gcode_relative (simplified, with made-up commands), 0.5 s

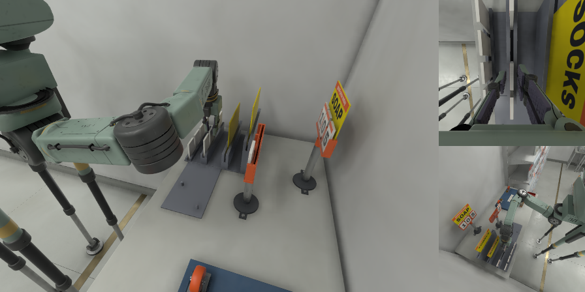R 562 368 113, 1 21 -98, 100 -3 0, 22. Base. Camera 760 -304 562, -19 77 -61, 97 25 2

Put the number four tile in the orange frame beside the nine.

G91 G1 X0.6 Y-0.3 Z-1.0 A-0.1 B0.1 C0.5 S0.1
